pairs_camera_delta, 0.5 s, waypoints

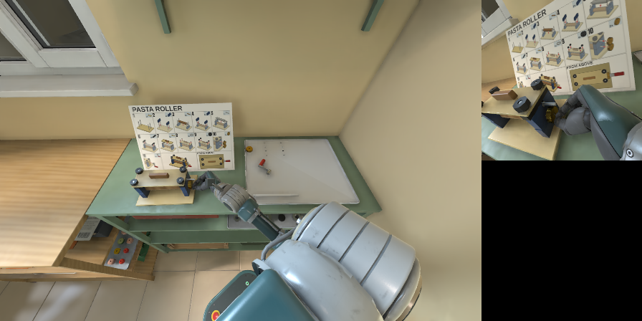R -190 103 670, -84 34 42, 0 -77 63, 0, tips 15 37 125, 17 47 124, 6 44 69, -10 41 61, -21 40 55. Base. Head -39 50. Camera 619, -1 -64 -77

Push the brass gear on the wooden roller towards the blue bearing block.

position x=-19 y=+10 z=+7 rotation rx=-0.6 ry=-0.2 rz=-0.4 thumb thumb_x=+4 thumb_y=+30 thumb_z=-15 index index_x=+5 index_y=-23 index_z=-14 middle middle_x=+0 middle_y=+0 middle_z=+0 ring ring_x=+0 ring_y=+0 ring_z=-1 little little_x=+0 little_y=+0 little_z=+0 | base forward=+0 left=+0 turn_left=+0.2
